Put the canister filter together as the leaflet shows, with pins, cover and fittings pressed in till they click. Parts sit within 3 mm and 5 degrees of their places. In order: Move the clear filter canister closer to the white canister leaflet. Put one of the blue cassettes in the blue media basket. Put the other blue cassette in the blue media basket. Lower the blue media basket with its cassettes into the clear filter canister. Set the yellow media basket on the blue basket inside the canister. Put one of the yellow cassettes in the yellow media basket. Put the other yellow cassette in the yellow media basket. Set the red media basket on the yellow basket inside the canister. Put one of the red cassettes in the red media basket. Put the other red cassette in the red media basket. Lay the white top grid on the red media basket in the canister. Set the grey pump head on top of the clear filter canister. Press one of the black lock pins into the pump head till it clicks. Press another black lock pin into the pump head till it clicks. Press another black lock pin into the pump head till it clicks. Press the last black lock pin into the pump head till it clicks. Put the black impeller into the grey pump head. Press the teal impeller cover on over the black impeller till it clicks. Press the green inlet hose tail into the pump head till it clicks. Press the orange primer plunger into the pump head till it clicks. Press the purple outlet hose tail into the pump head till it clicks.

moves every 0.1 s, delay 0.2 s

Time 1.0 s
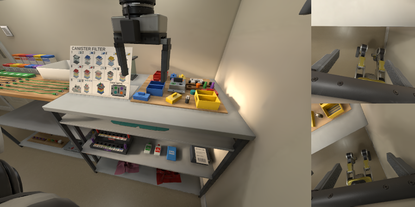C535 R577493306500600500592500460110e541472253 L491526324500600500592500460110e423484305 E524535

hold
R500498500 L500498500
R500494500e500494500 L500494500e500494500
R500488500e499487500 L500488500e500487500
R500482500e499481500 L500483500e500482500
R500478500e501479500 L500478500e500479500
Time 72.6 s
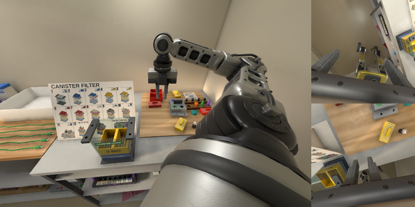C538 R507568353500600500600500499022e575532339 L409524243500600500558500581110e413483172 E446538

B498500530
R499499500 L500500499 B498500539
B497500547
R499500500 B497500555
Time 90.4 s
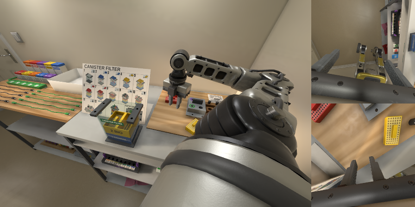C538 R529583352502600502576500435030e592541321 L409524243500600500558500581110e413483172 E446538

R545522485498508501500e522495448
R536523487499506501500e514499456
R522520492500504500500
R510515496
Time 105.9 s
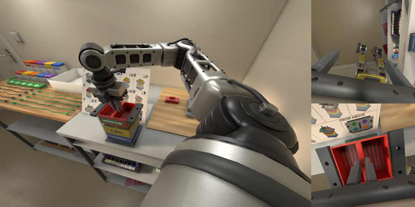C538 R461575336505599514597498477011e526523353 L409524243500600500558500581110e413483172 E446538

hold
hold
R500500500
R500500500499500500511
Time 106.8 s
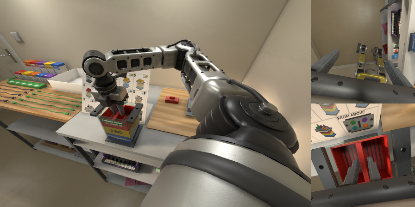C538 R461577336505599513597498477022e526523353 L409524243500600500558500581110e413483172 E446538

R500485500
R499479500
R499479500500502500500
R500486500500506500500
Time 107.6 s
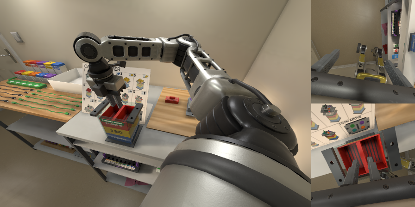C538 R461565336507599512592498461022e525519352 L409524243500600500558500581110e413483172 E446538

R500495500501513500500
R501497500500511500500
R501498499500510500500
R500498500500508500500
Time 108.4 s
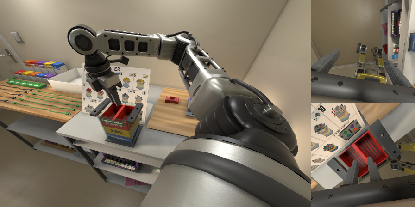C538 R462562336510599510577498436022e524518352 L409524243500600500558500581110e413483172 E446538

R500495500e500492499 L500495500e500496500
R500487500e500484499 L500487500e500488500
R500480500e499480500 L500480500e500481500
R500477500e499479500 L500477500e500478500
R500478500e499478500 L500478500e500478500
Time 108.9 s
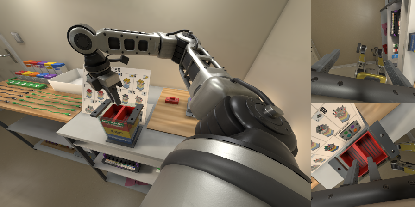C538 R462562336510599510577499436022e524516352 L409524243500600500558500581110e413481172 E446538

R500482500e500479500 L500482500e499480500
R500490500e500487500 L500490500e499487499
hold
hold
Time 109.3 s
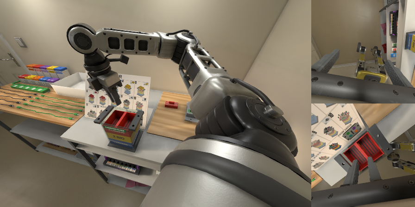C538 R461562336510599510577499436022e524517352 L409524243500600500558500581110e413482172 E446538

hold
hold
hold
B500500504
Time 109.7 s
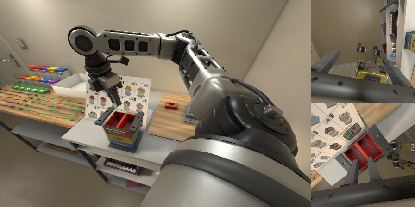C538 R462563336510599510577498436022e524518352 L409524243500600500558500581110e413483172 E446538

B500500515
B500500529
R499500499 B500500543
L499500498 B500500554
R499500499 B500500563
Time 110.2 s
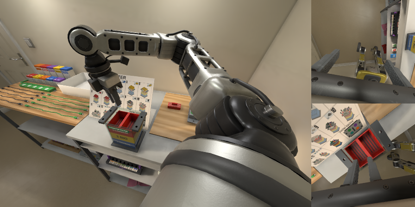C538 R461563336510599510577498436022e521518352 L409524243500600500558500581110e414483170 E446538

L500500499 B500500569
B500500571
B500500570
B500500567
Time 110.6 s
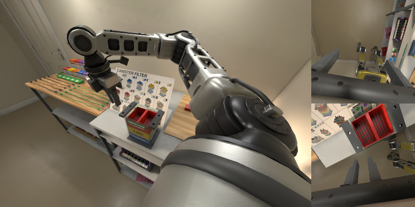C538 R461563335510599510577498436022e524518352 L409524243500600500558500581110e413483172 E446538

B500500560
B500500550
B500500538
L501500501 B500500525
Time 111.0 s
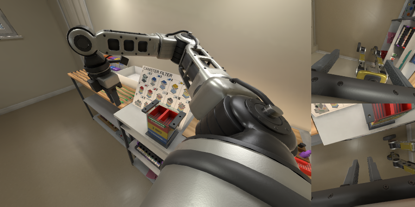C538 R461563336511599510577498436022e522518352 L409524243500600500558500581110e414483170 E446538

R501500501 B500500512
L500500502 B505500511
L500500501 B514500525
B522501542
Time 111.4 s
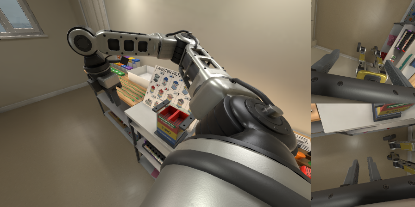C538 R461563336510599510577498436022e523518352 L409524243500600500558500581110e413483172 E446538

B526501549
R498500499 B524501546
B517501533
B507500514
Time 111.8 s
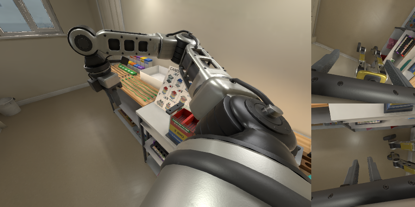C538 R461563336510599510577498436022e521518353 L409525243500600500558500581110e413483171 E446538

R503499500500500500500 B501500497
B499500486
B501500478
L499500501 B503500470
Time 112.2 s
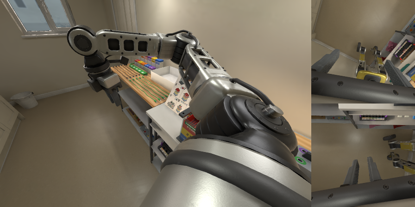C538 R462562336511599510577498436022e525518352 L409524243500600500558500581110e413483173 E446538

B504500461
R501500501 L501500501 B504500453
L501500501 B505500446
R501500500 B506500440
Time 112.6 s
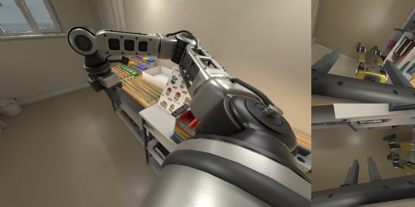C538 R462563336511599510577498436022e527518352 L409524243500600500558500581110e412483174 E446538

B506499435
B506499430
B507500426
B507500423
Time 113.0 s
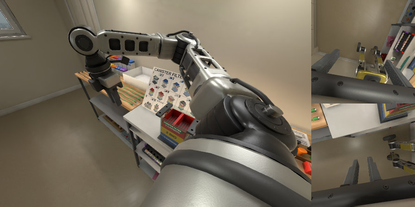C538 R462563336511599510577498436022e528518352 L409525243500600500558500581110e412483176 E446538

B507499421
B507499420
L501500501 B507500420
B507500421
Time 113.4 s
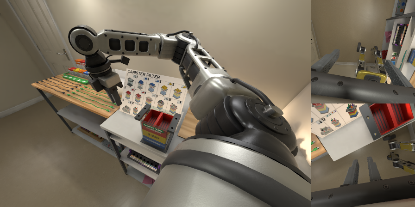C538 R462562336510599510577498436022e528518352 L409524243500600500558500581110e411483176 E446538

B507499423
B507499427
B506500431
B506500436
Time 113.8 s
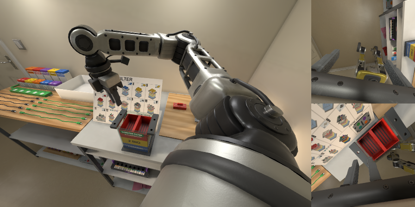C538 R462563336510599510577498436022e528518352 L409525244500600500558500581110e411483176 E446538

B505500442
B505500448
B504500455
L500500499 B503499463
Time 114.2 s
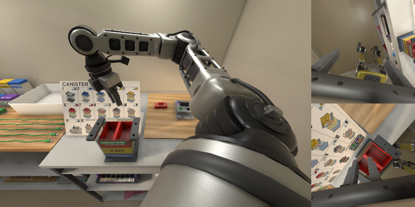C538 R462563336510599510577498436022e526518352 L409525243500600500558500581110e412483175 E446538

B502500472
B502500481
R499500499 B501500490
R498500499 L499500499
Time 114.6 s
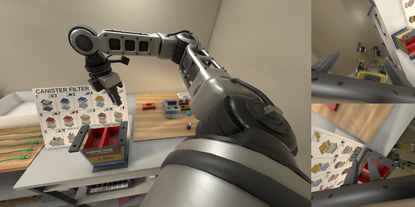C538 R462563336510599510577498436022e525518352 L409524243500600500558500581110e413483173 E446538

hold
hold
hold
hold
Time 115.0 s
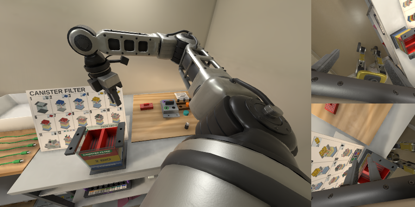C538 R461562336511599510577498436022e524518352 L409524243500600500558500581110e413483172 E446538

R503500505500500500508
R508501512500501500500
R515502524499505501500
R520504534499508501500
